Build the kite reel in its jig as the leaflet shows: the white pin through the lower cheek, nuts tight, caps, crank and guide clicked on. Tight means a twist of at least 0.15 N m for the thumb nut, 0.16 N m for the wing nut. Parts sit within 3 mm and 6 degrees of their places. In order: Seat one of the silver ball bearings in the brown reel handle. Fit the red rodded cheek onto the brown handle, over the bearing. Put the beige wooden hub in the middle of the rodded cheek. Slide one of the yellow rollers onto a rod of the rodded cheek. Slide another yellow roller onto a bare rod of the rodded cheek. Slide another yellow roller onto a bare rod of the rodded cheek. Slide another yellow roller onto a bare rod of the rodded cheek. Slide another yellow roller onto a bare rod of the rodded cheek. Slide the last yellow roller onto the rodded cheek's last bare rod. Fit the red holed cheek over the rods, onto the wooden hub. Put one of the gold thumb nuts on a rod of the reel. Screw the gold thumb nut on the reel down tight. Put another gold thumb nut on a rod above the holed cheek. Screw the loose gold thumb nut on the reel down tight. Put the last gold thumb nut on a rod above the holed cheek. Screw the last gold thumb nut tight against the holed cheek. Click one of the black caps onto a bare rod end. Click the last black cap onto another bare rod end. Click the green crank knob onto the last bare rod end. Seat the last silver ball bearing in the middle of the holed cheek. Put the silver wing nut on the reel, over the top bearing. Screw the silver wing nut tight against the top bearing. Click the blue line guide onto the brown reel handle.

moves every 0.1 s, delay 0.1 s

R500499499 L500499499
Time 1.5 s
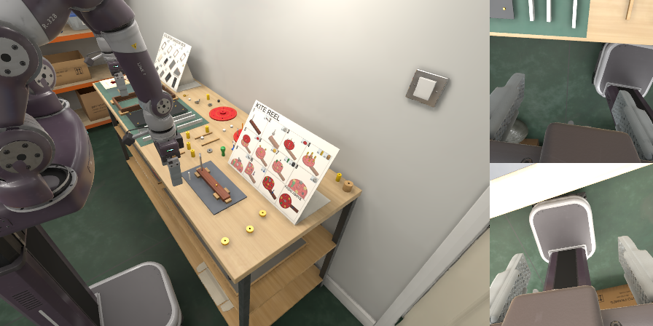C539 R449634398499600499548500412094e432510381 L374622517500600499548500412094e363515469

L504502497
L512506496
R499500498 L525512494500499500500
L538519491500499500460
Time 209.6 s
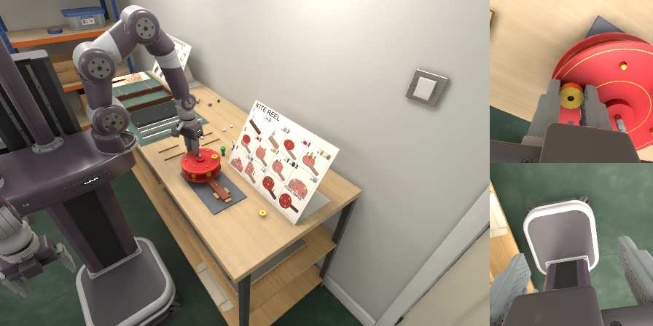C539 R379668335499600500419499441094e359545349 L450667470500600500568500427024e430544455

L499500499500555501500
L499500499500556500500
L499500499500556500500
L499500499500556500500
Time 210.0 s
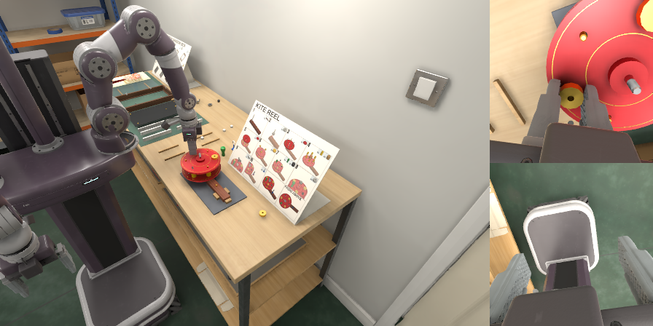C539 R379668335499600500419499441094e359545349 L450667470500600500490500400024e430544456

L499499499501555500500
L499499499501555500500
L499500499500556500500
L499500500500556500500
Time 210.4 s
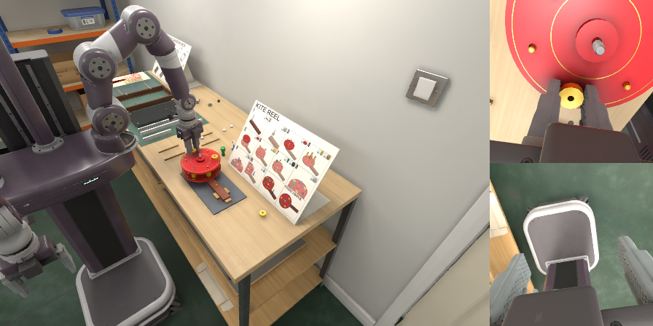C539 R379668335499600500419499441094e359545349 L450667470500600500419500441024e430544456

L499500499500555500500
L499499499501556500500
L499499499501556500500
L499500499500555500500
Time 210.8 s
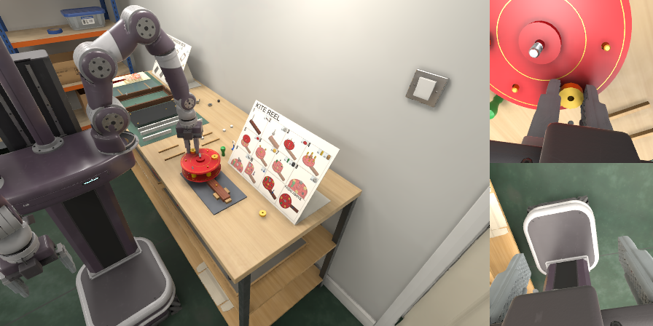C539 R379668335499600500419499441094e359545349 L450667470500600500402500522024e430544456

L499500499500552500500
L499500499500532500500
L499500499500511500500
L499500499500502500500
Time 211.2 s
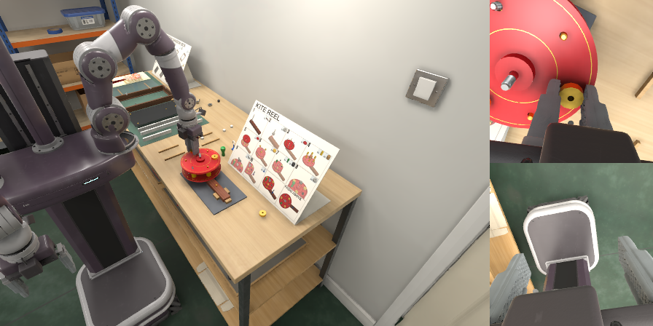C539 R379668335499600500419499441094e359545349 L450667470501600500425500566024e430544456

hold
L499500499500499500514
L499500499500499500510
hold
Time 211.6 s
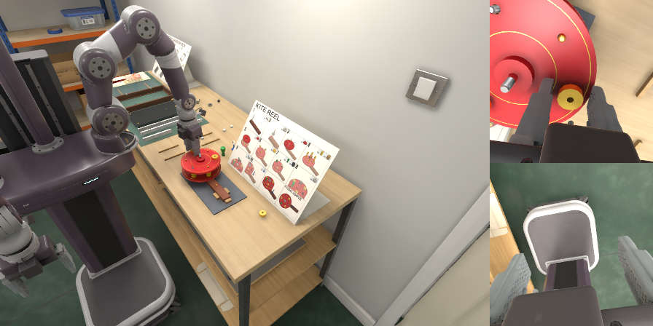C539 R379668335499600500419499441094e359545349 L450667470500600500425500566035e430544456

hold
L499498500500496500500
L499498500500477500500
L499499500500456500500
